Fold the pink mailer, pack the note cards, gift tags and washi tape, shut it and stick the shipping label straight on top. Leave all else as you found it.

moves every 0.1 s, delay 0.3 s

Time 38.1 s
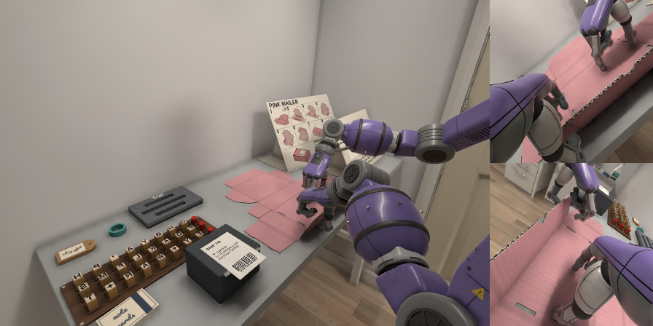C523 R559606434503600497430500428044t515507625i515589626m506544573r490540565e639559428 L542604390494599508555510417028t516482606i516423608m506456574r490460566e557572291

L488500512500515500500
L491495514500520499500
L495495515500525499500
L497494517500527500500
L500495517500527500500
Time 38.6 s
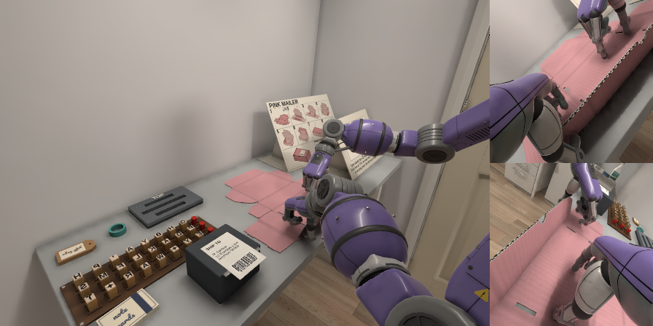C523 R559606434503600497430500428044t515507625i515590626m506544573r490540565e639559428 L535607392497599510529511405028t516483606i516423608m506456574r490460566e547566289

L503495518500528499500
L505496518500527499500
L508497517500527500500t501500500
L511497516500527500500
L513498515500525499500
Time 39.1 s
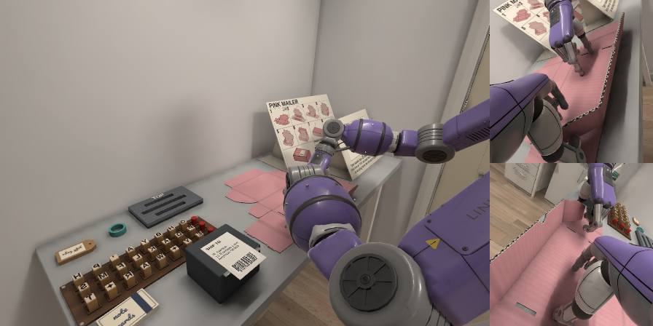C523 R559606434503600497430500428044t515507625i515589626m506544573r490540565e639559428 L537604401502599510478511403028t516483606i516423608m506456574r490460566e534556299

L515499514500523499500
L517501513499514500500
L518502513t499499500
L521504511500500500500
L518505506
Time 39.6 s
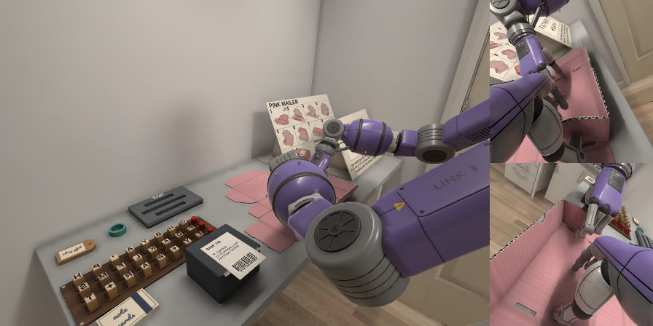C523 R559606434503600497430500428044t515507625i515589626m506544573r490540565e639559428 L546604408506599509444510418028t517483607i516423608m506456574r490460566e532554312

L499501499
L479497494500499500500
L472497489500494500500
L476499486500487499500
L481502485500479500500
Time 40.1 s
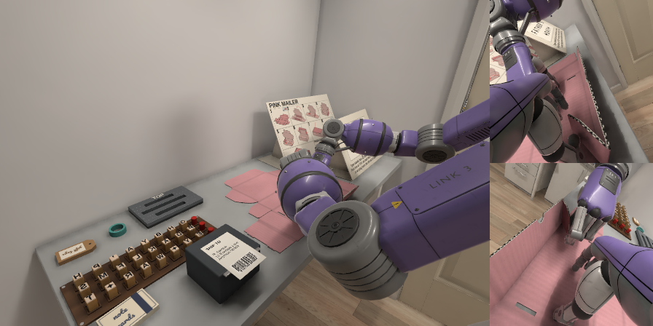C523 R559606435503600497430500428044t515507625i515590626m506544573r490540565e639559428 L546604408506599509446511416027t516482607i516423608m506456574r490460566e533555313

L485503486499475500500
L491502493500483500500
hold
hold
hold
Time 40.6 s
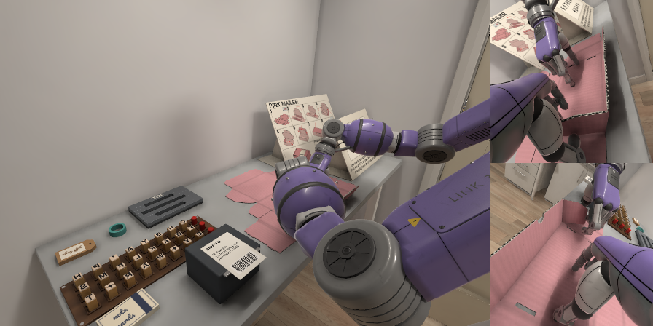C523 R559606434503600497430500428044t515507625i515590626m506544573r490540565e639559428 L538604401503599510475511404028t516482607i516423608m506456574r490460566e533555301

hold
hold
hold
L499502501
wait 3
L500478501
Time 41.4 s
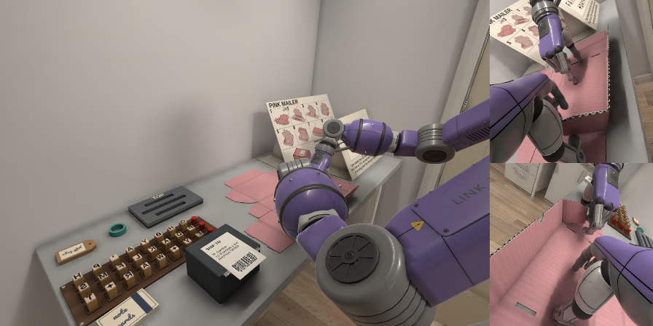C523 R559606434503600497430500428044t515507625i515590626m506544573r490540565e639559428 L537604402503599510475511404028t516482607i516423608m506456574r490460566e533555301

L497458502
L484464506501503502500
L470484511501507504500
L458497516502510505500
L452506518503510506500
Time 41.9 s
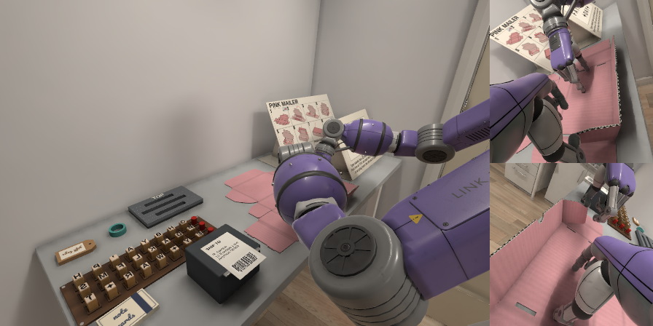C523 R559606434503600497430500428044t515507625i515590626m506544573r490540565e639559428 L533591403501599511472511405027t516482607i516423608m506456574r490460566e529551301

L455515517504507506500
L458522517504504505500
L465533517503498504500
L473539516503493503500
L484528510502494502500
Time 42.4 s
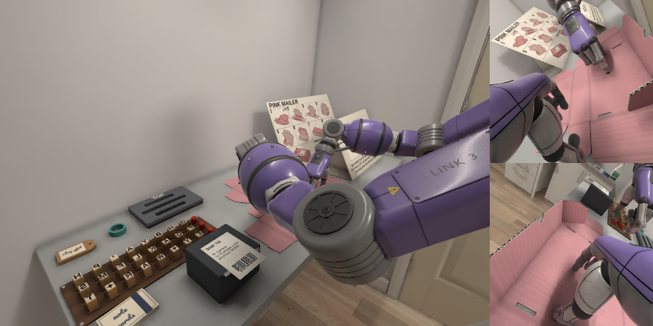C523 R559606435503600497430500428044t515507625i515590626m506544573r490540565e639559428 L510598413494598518459514410027t516482607i516423608m506456574r490460566e528548315

hold
hold
L500502500
hold
L500502501
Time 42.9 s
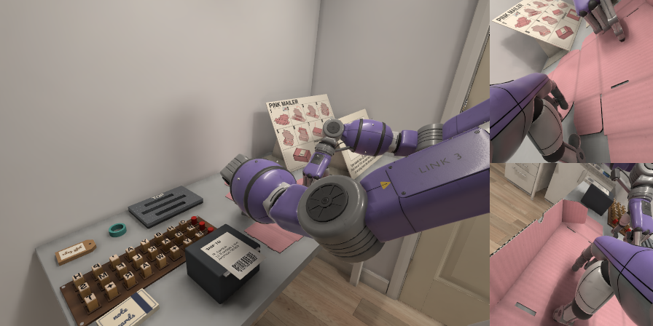C523 R559606434503600497430500428044t515507625i515590626m506544573r490540565e639559428 L504606416491598520464515408027t516482607i516423608m506456574r490460566e532551322

hold
L500502501
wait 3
L499506502
L499511502
L499513502
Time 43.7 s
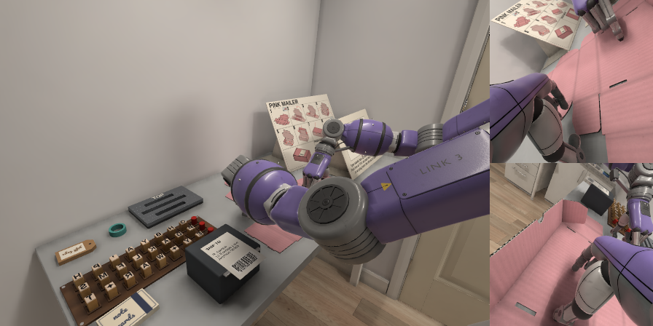C523 R559606435503600497430500428044t515507625i515590626m506544573r490540565e639559428 L505607416490598520464515408027t516482607i516423608m506456574r490460566e532551322

L499512502
L501507503
L503507505t500501500
L505506507
L505506507t501501500
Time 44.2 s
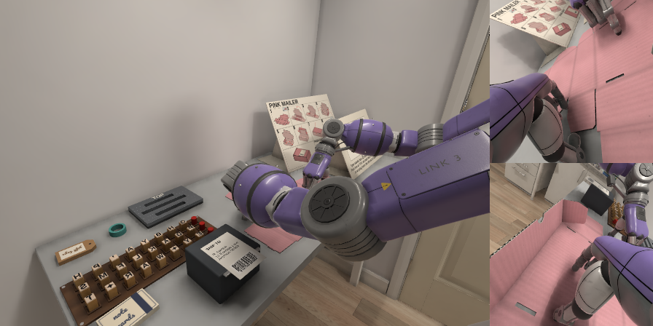C523 R559606434503600498430500428044t515507625i514590626m506544573r490540565e639559428 L504611417490598520464515408027t515482606i516423608m506456574r490460566e533552324

hold
L503506503t502500500
L503505503t503500500
L503504503
L503502503501500499500t504499500
L503501503
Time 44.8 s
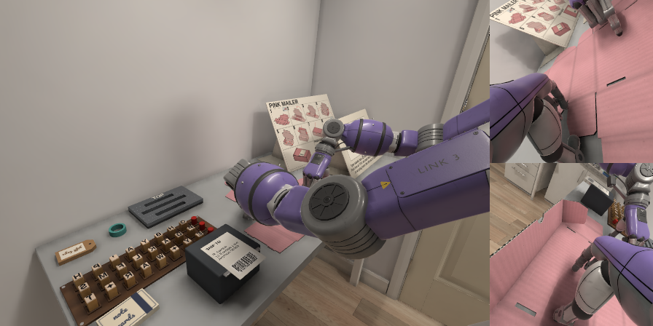C523 R559606434503600497430500428044t515507625i514589626m506544573r490540565e639559428 L506611418490598519464515408029t514484607i516423608m506456574r490460566e533552326

L503500503e498498498
L503498503t505498499e497498498
L503495503
L504493504t504497498
L505491506500501500500
L507490508500502500500t504496498
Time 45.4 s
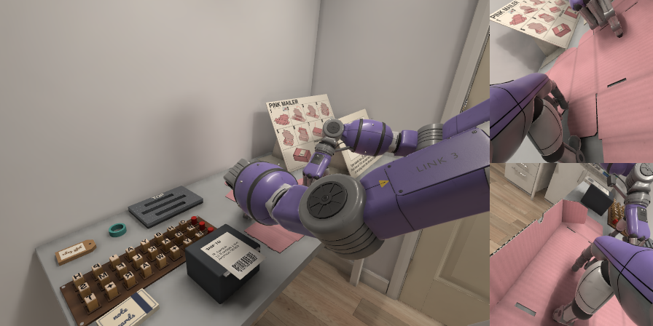C523 R559606434503600497430500428044t515507625i515589626m506544573r490540565e639559428 L506609418490598520464515408030t516484608i516423608m506456574r490460566e532551324

L509490509499503500500
L511490510499505500500
L512491511499506500500t504496497
L513493511499506500500
L514495512499506499500
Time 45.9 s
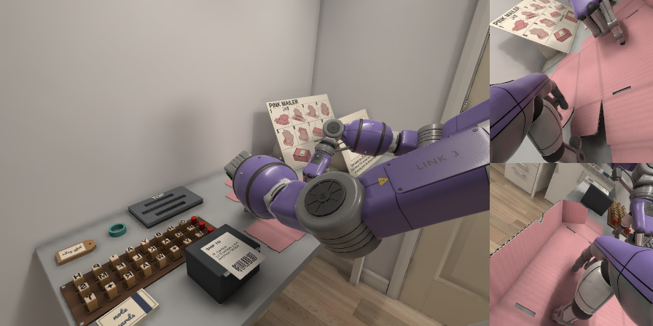C523 R559606434503600497430500428045t516506625i515588626m506544573r490540565e639559428 L507604419490598519461514409029t516484607i516423608m506456574r490460566e531549325

L515497513499507499500
L518498515498509500500
L520500517498510501500
L521506518498510501500t503503501
L520513517498508501500t503504501
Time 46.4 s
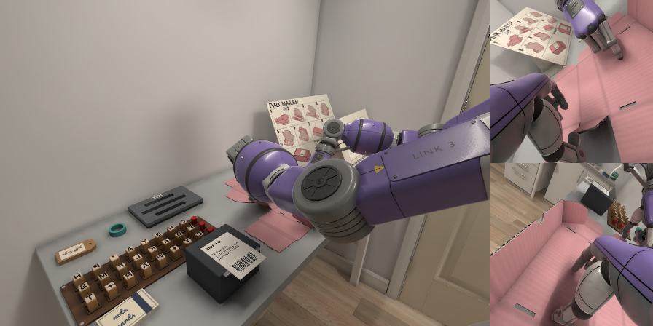C523 R559606434503600497430500428045t515506625i514588626m506544573r490540565e639559428 L512597424491598519449512415024t517479605i516423608m506456574r490460566e531546330

L518519516499505500500t503506502
L516524515t502508502
L514517517
L511516514t499503500
L499503502t499502500
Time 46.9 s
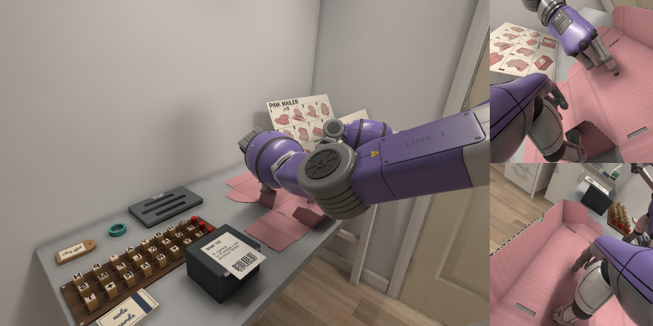C523 R559606435503600497430500428045t516506625i515589626m506544573r490540565e639559428 L524602433493598517437509423027t519482606i516423608m506456574r490460566e536546341

L488490490t498501500
L481488481
L480493479t498500499
L480502480t499499500e490498484
L481508481
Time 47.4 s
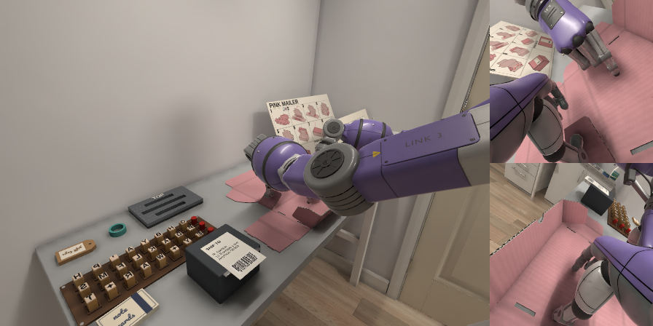C523 R559606435503600497430500428045t516506625i515589626m506544573r490540565e639559428 L523602433492598518437509422030t518484607i516423608m506456574r490460566e536546340

L488506489
Lt500499500
hold
L500502501
hold
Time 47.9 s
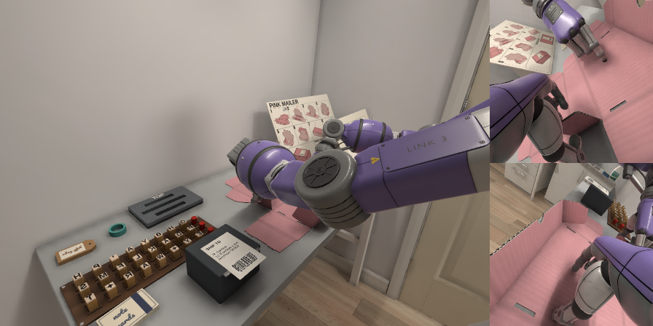C523 R559606435503600497430500428045t516506625i515589626m506544573r490540565e639559428 L514603424492598518437509423029t516484607i516423608m506456574r490460566e532546334

L499498501
L499480499
L498464494499498499500
L497475476499494497500
L495497457498490494500
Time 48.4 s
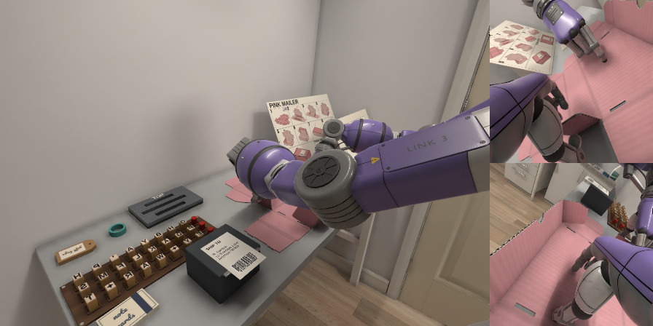C523 R559606435503600497430500428045t516506625i515589626m506544573r490540565e639559428 L515599424492598518437509422028t516483607i516423608m506456574r490460566e531545333

L494507447498488492500
L494507446498488492500
L495508447498488492500e500499445
L495511451498488492500
L495527467499492495500
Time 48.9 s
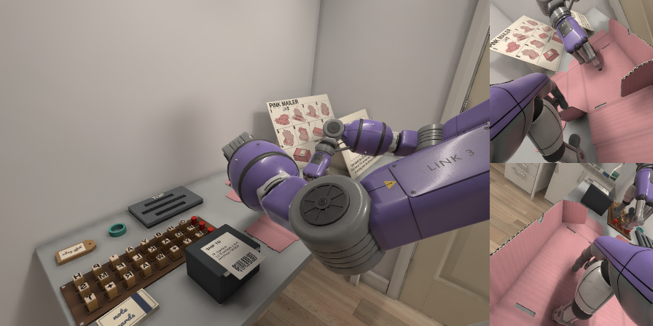C523 R559606435503600497430500428045t516506625i515589626m506544573r490540565e639559428 L512594401499599514454512412028t516483607i516423608m506456574r490460566e526547307

L496541488
L497532497499500499500
hold
hold
L500501501500500500500
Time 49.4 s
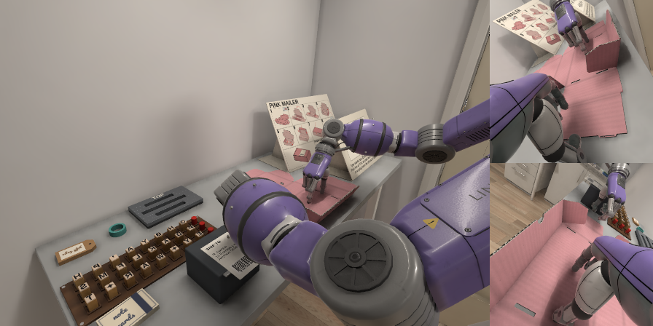C523 R559606435503600497430500428045t516506625i515589626m506544573r490540565e639559428 L510607386505599512465513407028t516483607i516423608m506456574r490460566e529550295

L500502501
L500506502
L500511502
L501513502
L501511502501500500500
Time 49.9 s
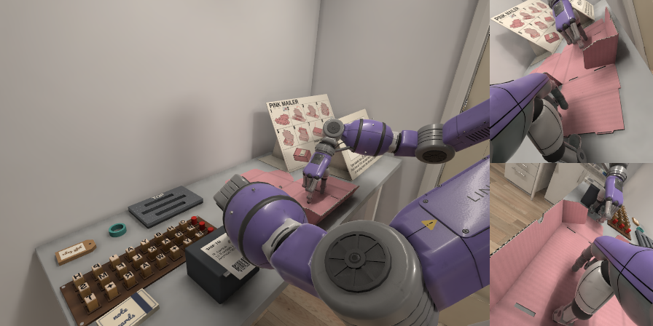C523 R559606435503600497430500428045t516506625i515589626m506544573r490540565e639559428 L510608386505599513465513407028t516483607i516423608m506456574r490460566e529550295

L501507503
L504507505
L505507507
L506507507500500499500
hold
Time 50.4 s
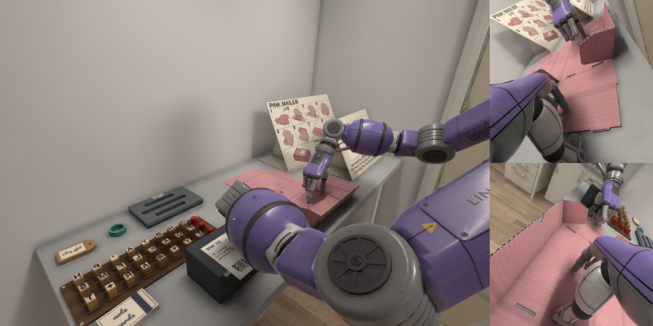C523 R559606434503600497430500428045t515506625i514589626m506544573r490540565e639559428 L511611387504599513465514407028t516482606i516423608m506456574r490460566e530552296

Lt501500500
L503506504
L503504504
L503503503t502499500
L503501503t503499499
L503500503t503498499
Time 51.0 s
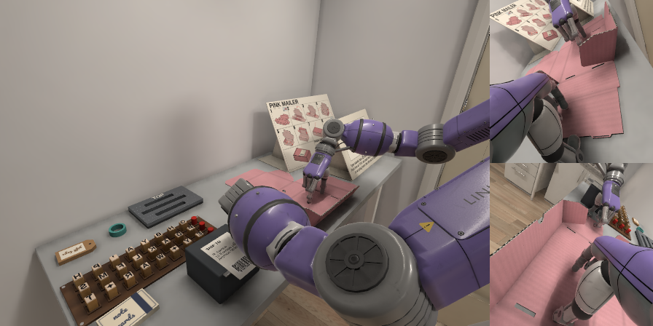C523 R559606434503600497430500428045t515506625i514589626m506544573r490540565e639559428 L511611388504599512465513407029t515484607i516423608m506456574r490460566e530552297

L503498504
L503495504t503498499
L503492504t504498499
L504489505t504497498
L505487506
L507487508
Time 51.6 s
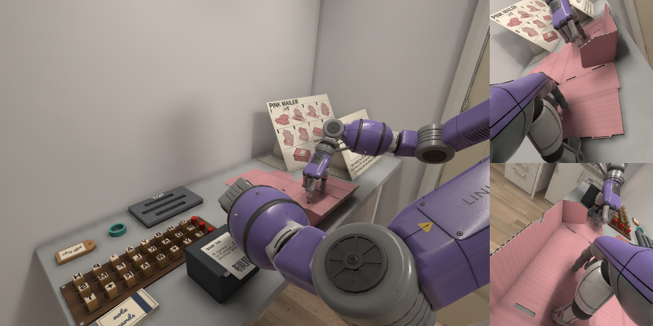C523 R559606435503600497430500428045t516506625i515589626m506544573r490540565e639559428 L512609388504599513465514407029t515484607i516423608m506456574r490460566e530551296

L509487510t504497498
L510488511
L511491512
L512493513
L513497513
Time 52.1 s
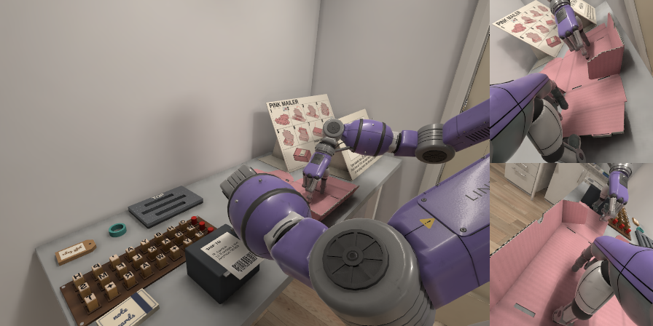C523 R559606434503600497430500428045t516506625i515589626m506544573r490540565e639559428 L514601390504599513465514407027t516482606i516423608m506456574r490460566e528549296

L513507513
L512515513t502502500e503505508
L509518509t501503501
Lt500506502
Lt499508503
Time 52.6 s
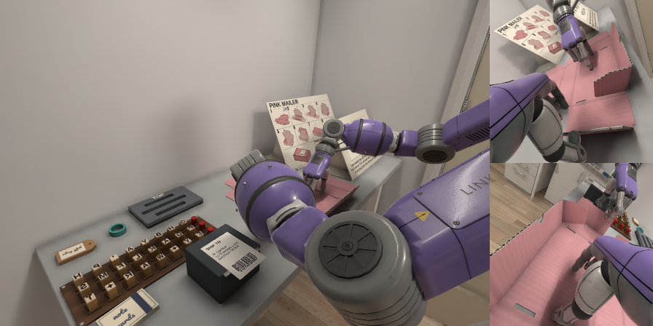C523 R559606434503600497430500428045t515506625i514589626m506544573r490540565e639559428 L519597396504599514465514407023t519477604i516423608m506456574r490460566e528549299

Lt497511504
Lt497508502
hold
hold
Lt499500500
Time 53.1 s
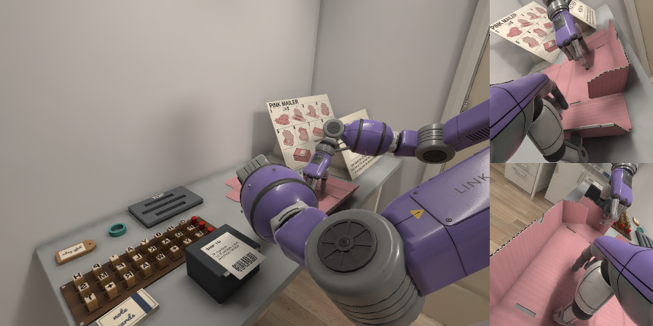C523 R559606435503600497430500428046t516506625i515590626m506544573r490540565e639559428 L520602397505599513465513407030t518484607i516423608m506456574r490460566e529550300

Lt499499499
Lt499498499
L499499501t500497499
L498495500
L497491499t500498499
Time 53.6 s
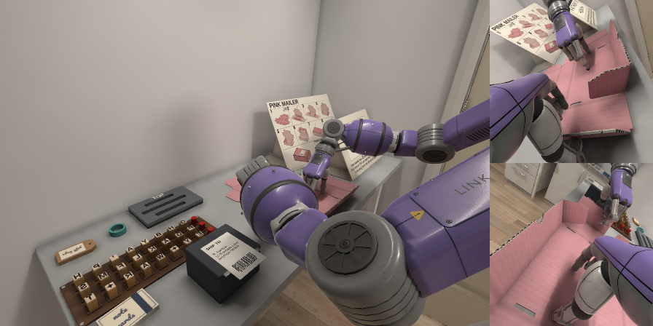C523 R559606434503600497430500428046t516506625i515590626m506544573r490540565e639559428 L520601396505599513465514407031t515485607i516423608m506456574r490460566e529550299

L497490499
L495494497
L490502492
L487511488
L488516487t501500500
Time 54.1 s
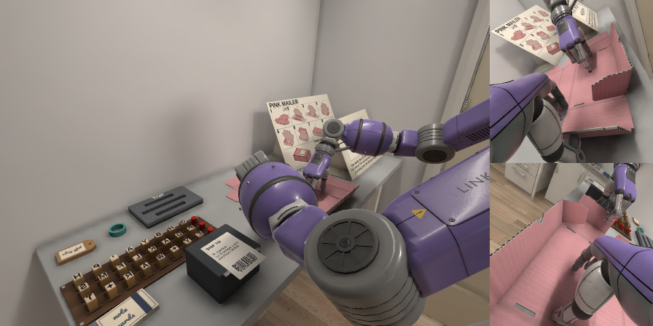C523 R559606434503600497430500428046t516506625i515590626m506544573r490540565e639559428 L519597396505599513465514407028t515483606i516423608m506456574r490460566e528548298

L490518490
L493518494
L497514499
L504506507
L510498512
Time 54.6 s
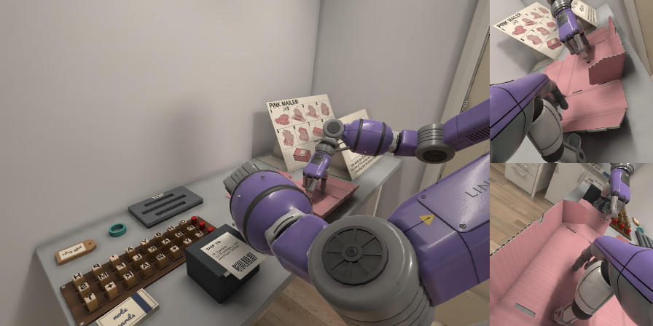C523 R559606434503600497430500428046t516506625i515590626m506544573r490540565e639559428 L513605389505599513465514407028t516483606i516423608m506456574r490460566e529550296

L510490512
L509489511
L510492513
L510496513
hold
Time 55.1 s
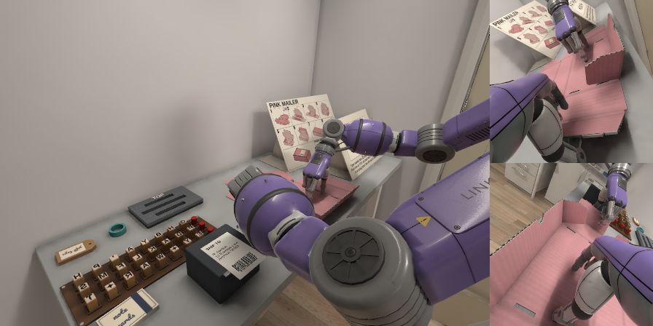C523 R559606434503600497430500428046t516506625i515590626m506544573r490540565e639559428 L517603393505599513465514407028t516483606i516423608m506456574r490460566e529550298

L501501503
Lt499500500
hold
hold
hold
L499501501
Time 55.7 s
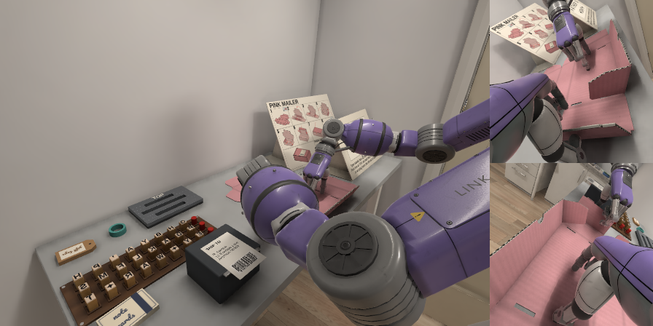C523 R559606434503600497430500428046t516506625i515590626m506544573r490540565e639559428 L520601397505599513465514407028t515483606i516423608m506456574r490460566e529550300

L498501501
Lt501500500
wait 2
Li501505500
L500502501
L499502500500501500500i501505500
L498501498500502500500i501505500
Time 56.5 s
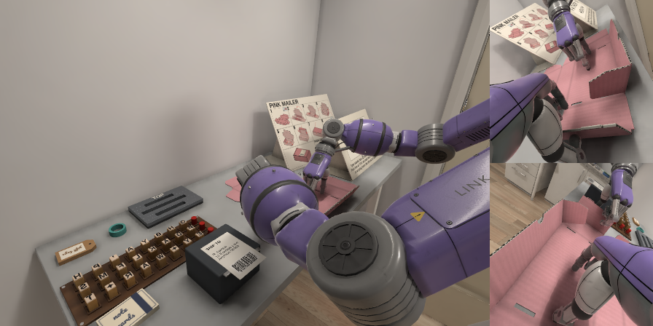C523 R559606434503600497430500428046t516506625i515590626m506544573r490540565e639559428 L520601397505599513465514407028t516483607i516424608m506456574r490460566e529550300

L498501497501503499500i500505500
L498501497501503499500i500505500
L498500497501503500500i500505500
L498500497i501505500
L498500496500502499500i501505500
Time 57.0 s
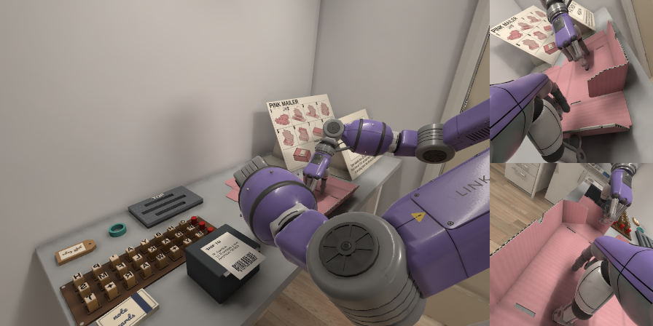C523 R559606434503600497430500428046t516506625i515590626m506544573r490540565e639559428 L520602395506599514462515409024t516483607i517432608m506456574r490460566e529550299

L498500497500503499500i501505500
L497500497501503500500i501505500
L497500497501503500500i500505500
Li500505500
Li500505500
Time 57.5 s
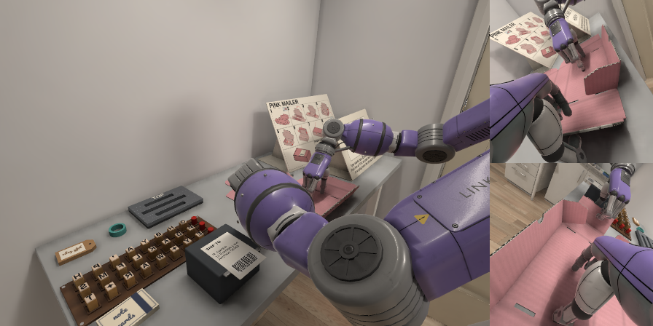C523 R559606434503600497430500428046t516506625i515590626m506544573r490540565e639559428 L519601393507599515458517411020t516483607i518439608m506456574r490460566e529550298

Li501505500
Lt500499500i500501500
Lt500496499i501503498m500500499r500500499
Lt500491498i501506496m500500497r500500497
Lt501488497i502509494
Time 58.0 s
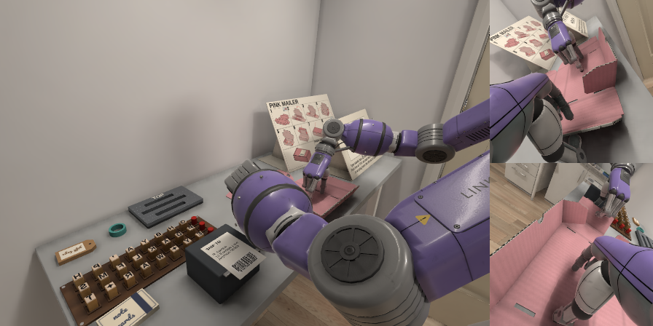C523 R559606434503600497430500428046t516506625i515590626m506544573r490540565e639559428 L518601392507598516456517412016t516483607i519446608m506456574r490460566e529550298

Lm500500497r500500497
Lt501491498i501508497m500500497r500500497
Lt501491499i501507498m500500497
Lt501493499m500500497r500500497
L500497503498500500500t501493497i502509495m500500497r500499497
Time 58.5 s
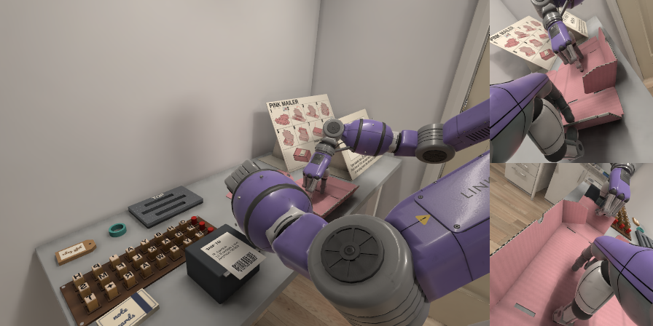C523 R559606434503600497430500428046t516506625i515590626m506544573r490540565e639559428 L518601392507598516456517412001t517471605i520454603m507456570r490460562e529550298

L502489506494500502500t501493495i502510493m500500497
L505482510491500504500m500500497r500499498
L507480512490500505500m500500497r500499498e488485514
L509481514489499505500
L511483516489499505500
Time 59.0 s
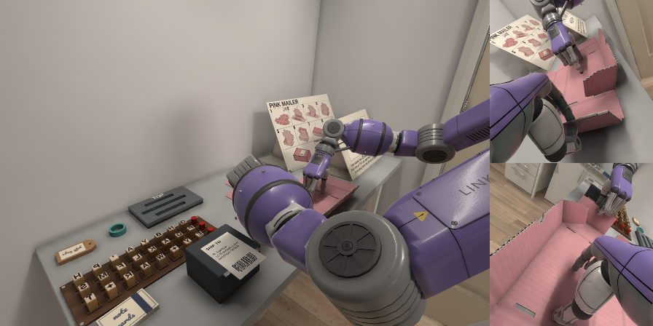C523 R559606434503600497430500428046t515506625i515590626m506544573r490540565e639559428 L520598393505599510455512411000t517467607i520452607m507456566r490459558e527548300

L512485518490500505500t501495494m500499499r500499499
L513487519490500505500
L514490520491499504500
L515493520493499503500
L515496520495500502500
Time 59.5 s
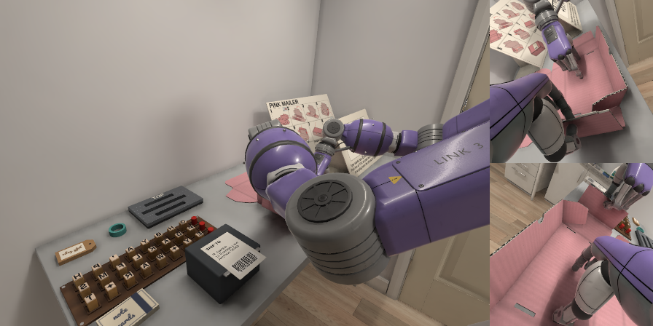C523 R559606434503600497430500428046t515506625i515590626m506544573r490540565e639559428 L527588400494599490455488411000t517467608i520452607m507456563r490457556e524542313

L515499521496500502500
L515503521497499502500
L515506521497499501500t502495495i503512490
L514509520
L514512519
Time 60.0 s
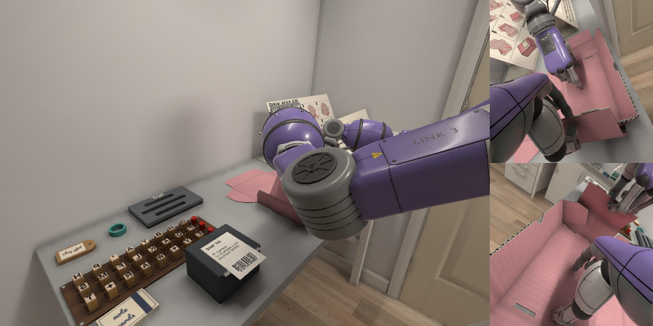C523 R559606434503600497430500428046t515506625i515590626m506544573r490540565e639559428 L535586409490598481456478413000t516467607i520452608m507455563r490457556e526541327

L511512516
L505508510
Lt502497497i504515487
hold
hold
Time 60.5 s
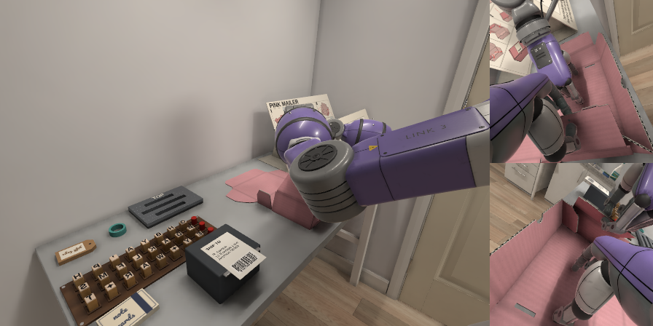C523 R559606434503600497430500428046t515506625i515590626m506544573r490540565e639559428 L543589416489597478456475413000t516467606i519449610m507455563r490457556e530542335

L498503502
hold
hold
Lt501497498i504515486
hold
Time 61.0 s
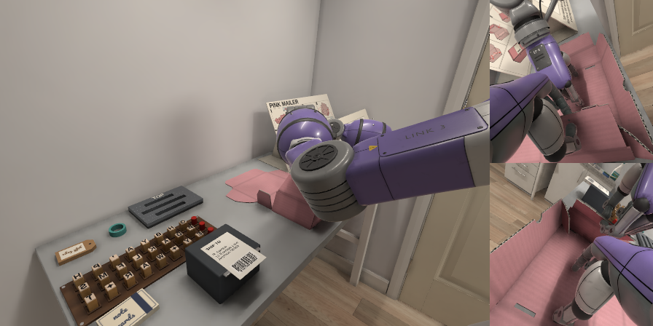C523 R559606434503600497430500428046t515506625i515590626m506544573r490540565e639559428 L543589417489597478457476413000t516467606i519449609m507455563r490457556e530542335

hold
L492499496t501499500i502509494
L487495491t501500500i500501500
L484494487t500501500i500499501
L484495487501500499500t500502500i500498501
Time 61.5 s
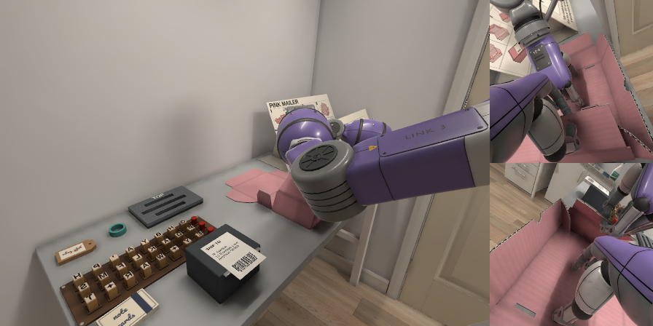C523 R559606434503600497430500428046t515506625i515590626m506544573r490540565e639559428 L542589416489597478456476413000t516467606i519450609m507455563r490457556e530542334

L484497486502500499500t500503500i500497500
L485499485503500499500t500503500i500497500
L485500485503500498500t499509500i498488499m500501504r500501504
L485502486502500498500t499513502i497482499m500502507r500501505
L485504486504500498500t498515505i497479498m500502507r500501505e496499479
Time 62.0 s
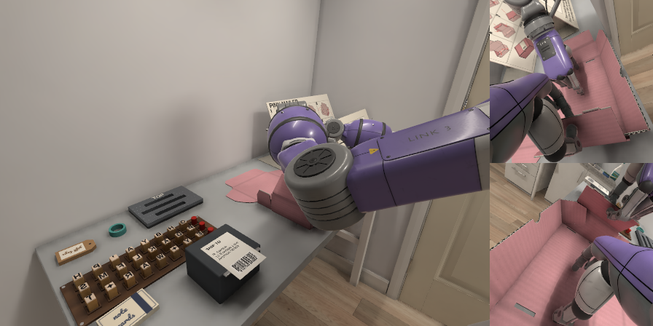C523 R559606435503600497430500428046t516506625i515590626m506544573r490540565e639559428 L535586409489598481456478413004t516470606i519447609m507455563r490457556e526541324

L485504485505500497500t498511507i498485499m500500506r500501505
L487495488504500497500t498506504i499492499m500499505r500501505
L490486491503500498500t501501499r500501504
L493480495t502498496
L497481498t502496495
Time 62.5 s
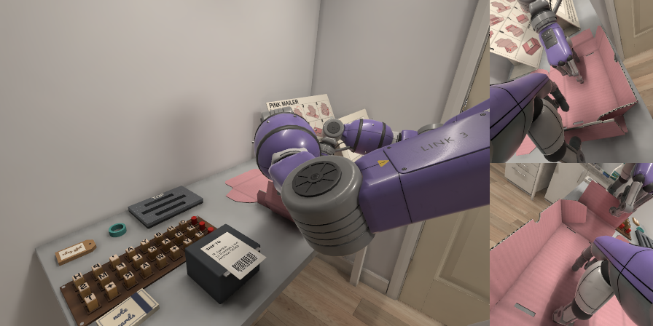C523 R559606434503600497430500428046t516506625i515590626m506544573r490540565e639559428 L527585400494599489456488411033t514488613i516423608m507457572r490459563e523541313

L499488500r500500501
hold
Lt500499499
hold
R504512500 L500501502500499500500
